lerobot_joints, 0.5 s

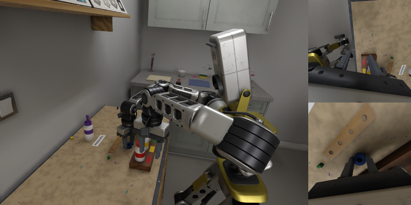R joints 98 20 -99 83 -82 84 -81, 485 -62 906, 0 0 -100, -60 -80 0, 34. L joints 145 42 -123 111 -51 85 -59, 370 181 1069, 0 0 -100, 91 -41 0, 51. Torso joints 350. Base. Camera 362 685 1481, 1 -91 -40, -100 -4 6
{"right_j1.pos": 97.6, "right_j2.pos": 20.2, "right_j3.pos": -99.0, "right_j4.pos": 83.3, "right_j5.pos": -82.0, "right_j6.pos": 84.5, "right_j7.pos": -81.1, "right_grip.pos": 31, "left_j1.pos": 145.3, "left_j2.pos": 41.8, "left_j3.pos": -123.4, "left_j4.pos": 110.7, "left_j5.pos": -51.5, "left_j6.pos": 85.2, "left_j7.pos": -59.1, "left_grip.pos": 46, "t1.pos": 350.0, "forward.pos": 0.0, "left.pos": 0.0, "turn_left.pos": 0.0}

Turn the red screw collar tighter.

{"right_j1.pos": 98.7, "right_j2.pos": 20.7, "right_j3.pos": -98.4, "right_j4.pos": 83.9, "right_j5.pos": -81.3, "right_j6.pos": 85.5, "right_j7.pos": -81.9, "right_grip.pos": 27, "left_j1.pos": 145.1, "left_j2.pos": 32.5, "left_j3.pos": -124.7, "left_j4.pos": 106.1, "left_j5.pos": -47.1, "left_j6.pos": 80.7, "left_j7.pos": 0.3, "left_grip.pos": 46, "t1.pos": 350.4, "forward.pos": 0.0, "left.pos": 0.0, "turn_left.pos": 0.0}
